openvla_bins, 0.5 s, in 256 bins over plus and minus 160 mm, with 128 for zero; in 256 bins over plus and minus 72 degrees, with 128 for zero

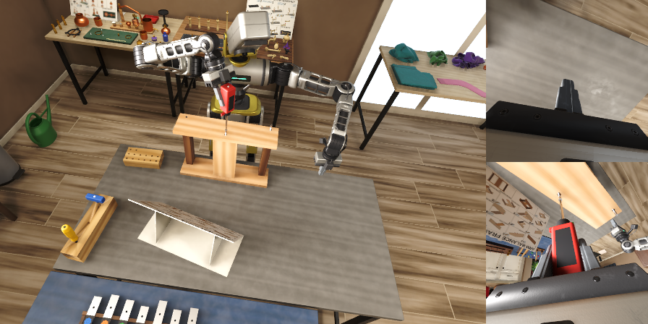R -60 -233 1031, 27 84 46, 73 -50 47, 42. L 371 49 1294, -7 63 78, 100 6 5, 0. Base. Camera 1921, 8 -62 -78

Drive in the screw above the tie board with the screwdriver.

128 129 130 128 128 128 74 128 128 128 128 128 128 0 128 128 128
